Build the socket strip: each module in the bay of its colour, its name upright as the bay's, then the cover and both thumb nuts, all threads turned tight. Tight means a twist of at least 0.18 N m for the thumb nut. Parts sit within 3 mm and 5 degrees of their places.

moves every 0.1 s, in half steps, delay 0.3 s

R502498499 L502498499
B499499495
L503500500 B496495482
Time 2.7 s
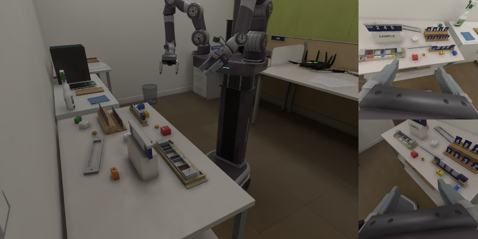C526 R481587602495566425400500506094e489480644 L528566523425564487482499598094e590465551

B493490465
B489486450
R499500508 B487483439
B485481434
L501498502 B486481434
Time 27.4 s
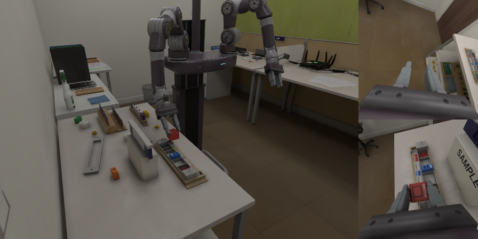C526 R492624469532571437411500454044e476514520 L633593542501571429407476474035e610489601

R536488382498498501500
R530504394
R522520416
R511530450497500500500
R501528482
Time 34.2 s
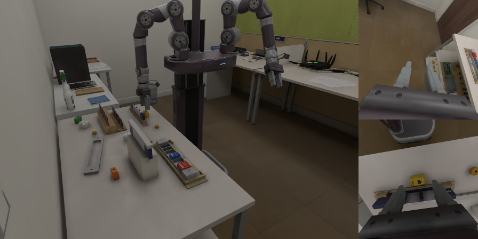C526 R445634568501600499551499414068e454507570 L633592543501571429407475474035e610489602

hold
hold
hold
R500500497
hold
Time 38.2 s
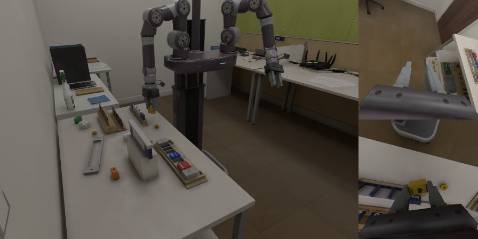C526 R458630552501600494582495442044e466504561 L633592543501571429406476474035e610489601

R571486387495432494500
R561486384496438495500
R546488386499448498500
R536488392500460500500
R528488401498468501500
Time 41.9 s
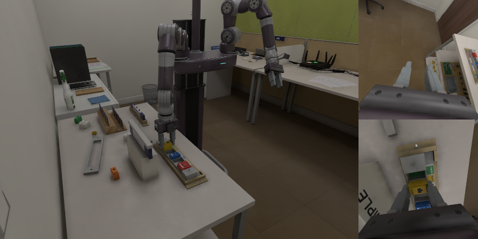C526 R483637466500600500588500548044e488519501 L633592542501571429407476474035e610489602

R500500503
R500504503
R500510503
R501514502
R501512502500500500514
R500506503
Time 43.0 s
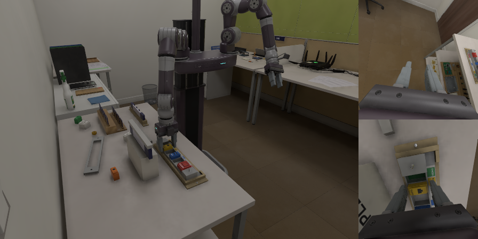C526 R483641466500600500588500548058e488523501 L633592542501571429407476474035e610489602

R500468503
R492442512500498503500
R479424525500494503510
R452426549502490506500
R427442572503486510500
R414462585503482510500
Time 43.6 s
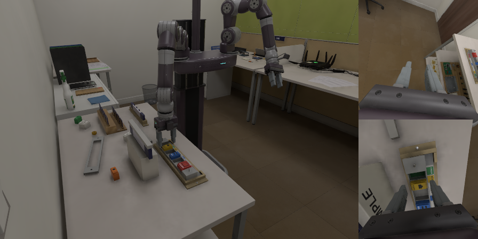C526 R482632467499600499587501549059e488516502 L633593542501571429407476474035e610489602

R408476590504480512500
R403486591506480513500
R402490589506480513500
R403490586506480513500
R400490583507480512500
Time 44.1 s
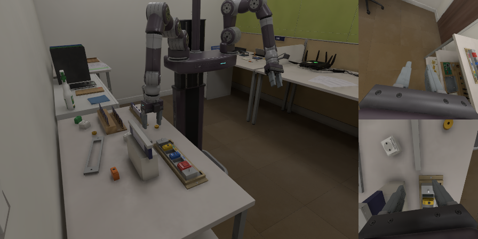C526 R462621487491600500578507562068e477499510 L633592543501571429407475474035e610489602

R396490581507482512500
R392490579506482513500
R391488575507480515500
R388488572508480514500
R386488569508480514500
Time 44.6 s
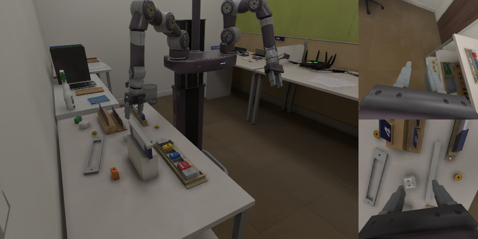C526 R436619509481598503565510575068e460495521 L633592542501571429407475474035e610489602

R385488564508482514500
R384488560508482514500
R380488558510480512500
R379486554510480512500
R378486549510482512500
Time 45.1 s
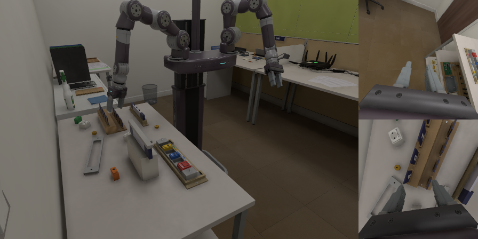C526 R407616527471595504549511587068e444495537 L633592543501571429406475474035e610489602

R378486547510482512500
R376488543510482512500
R373492540510482512500
R375502536510482512500
R383526533510484512500
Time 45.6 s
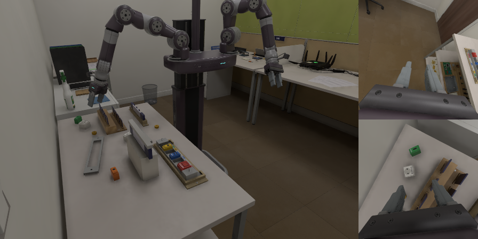C526 R375614541461592506532507595068e431500549 L632592543501571429406476474035e610489602

R397552529509486511500
R427572521506490508500
R458578511503494507500
R481562505
R494538502
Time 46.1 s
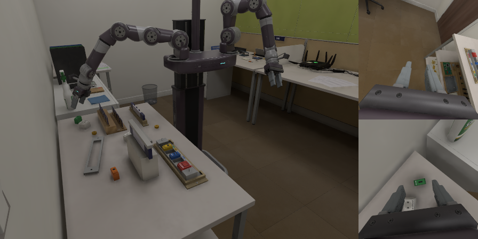C526 R346622550453588508517501599068e422519558 L632592543501571429406476474035e610489602

R498516501
hold
hold
hold
R503500500
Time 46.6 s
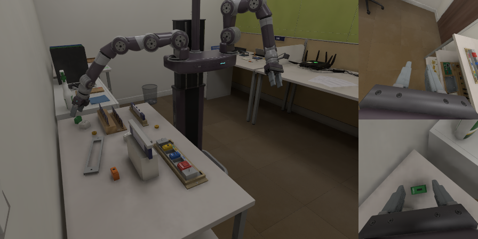C526 R342634551451587508515500599068e420536559 L633592543501571429407476474035e610489602

R503500500
R503506500
R504512499
R504522499
R503526497
R503524497
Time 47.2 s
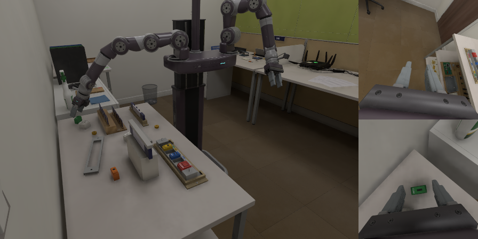C526 R342635551450587508515500599068e420537559 L632592543501571429406476474035e610489602

R502516499
hold
R501500502
hold
R503498500500500500460
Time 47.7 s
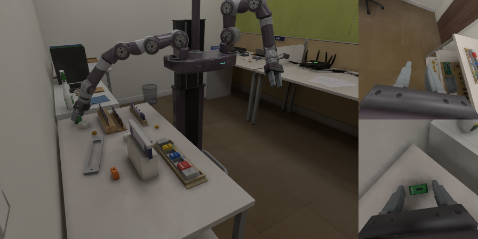C526 R342642550451587508515500599068e421544558 L632592543501571429406476474035e610489602

R503496500500500500460
R503496500500500500460
R501498502500500500490
R501498502500500500490
R501498502500500500490
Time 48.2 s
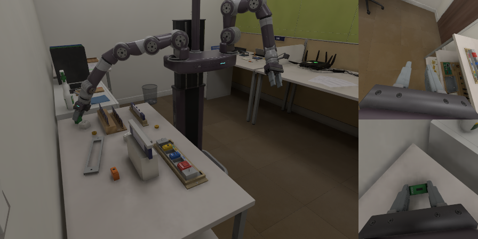C526 R342642550451587508515500599044e421544559 L632592543501571429406476474035e610489602

hold
hold
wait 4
R503498497
hold
hold
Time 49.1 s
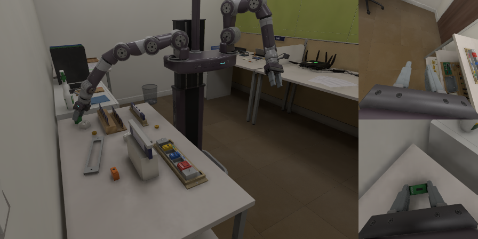C526 R342642551451587508515500599044e421545559 L632592543501571429406476474035e610489602

hold
R503488500
R503478500
R503458500
R504444502
R504436502
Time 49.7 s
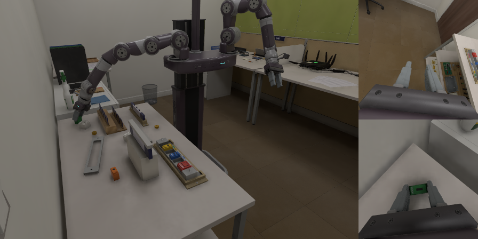C526 R342642550451587508515500599044e421544558 L632592543501571429406476474035e610489602

R503438500
R503452500
R503472500
R501488502
hold
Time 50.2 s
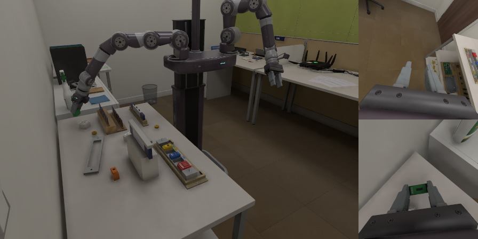C526 R343628550450587508515500599044e420530558 L632592543501571429406476474035e610489602

hold
R503496500
hold
hold
B501500501
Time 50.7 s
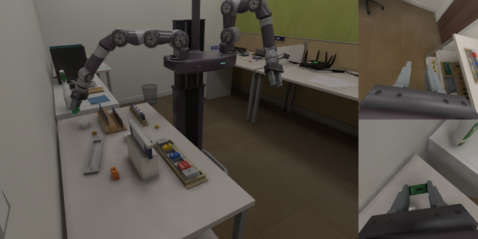C526 R342625550451587508515500599044e420527558 L632592543501571429406476474035e610489602

B507499501
B518498501
B531496501
B543495501
B552494501
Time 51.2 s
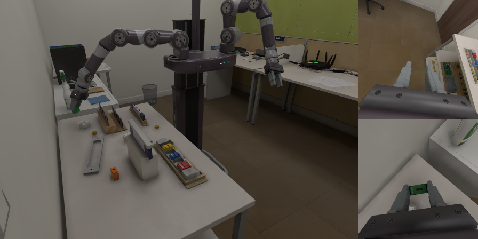C526 R343625549451587507515500599044e421526557 L633592543501571429407476474035e610489601

B559493502
B562493502
B563493502
B561493502
B555493502
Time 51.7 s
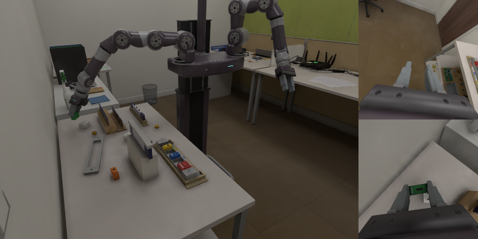C526 R352625525451587507515500599044e430526534 L642592520501571429407476474035e619489579

B547494502
B537496502
B526497501
B513499500
hold
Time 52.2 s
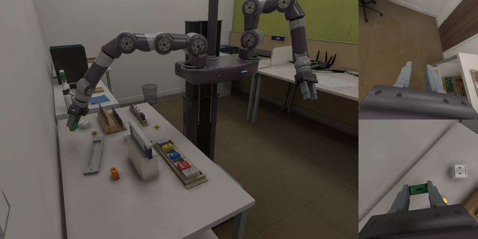C526 R364625494450587507514500599044e441526504 L654593491502571430407476473035e630489550

hold
hold
hold
hold
hold
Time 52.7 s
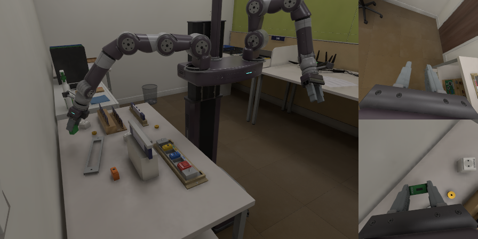C526 R367625489451587507514500599044e444526498 L656592486502571429407476473035e633489544

hold
hold
R505486503
R515476503500502500500
R542470510500510500500
